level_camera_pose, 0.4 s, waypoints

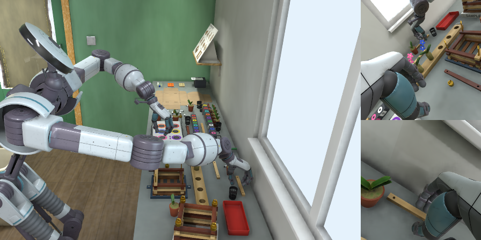R 328 938 1285, 0 100 0, 100 0 5, 35, tips 21 31 154, 34 86 155, 9 85 154. L -80 798 1560, 0 100 0, -92 0 40, 36, tips 22 -30 153, 34 -86 155, 9 -87 154. Base. Camera 976, 1 42 91, 100 -3 0
R582734571500600500600500505035t500500500i500500500m500500500 L480699640500600500408500540036t500500500i500500500m500500500 B500500500

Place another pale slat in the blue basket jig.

R585739574500600500600500504035i500499500 L480700640500600500408500540036i500499500
